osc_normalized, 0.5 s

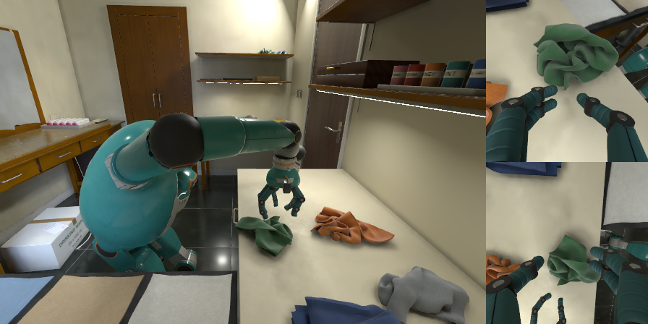R 504 -214 977, 0 0 -100, -99 -11 0, 69, tips 0 -44 145, 12 43 147, -12 42 147. L 538 5 869, -27 -58 -77, -91 41 1, 29, tips 0 24 146, 12 -22 147, -12 -23 147. Base. Camera 432 -778 1347, -6 93 -36, 100 7 1

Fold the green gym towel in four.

[0.000, 0.000, 0.000, 0.000, 0.000, 0.000, -0.11, 0.000, 0.000, 0.000, 0.000, 0.000, 0.000, 0.000, 0.000, 0.000, -0.054, -0.161, -0.178, 0.000, 0.000, 0.000, 0.54, 0.000, 0.000, 0.000, 0.000, 0.000, 0.000, 0.000, 0.000, 0.000, 0.000, 0.000, 0.000]
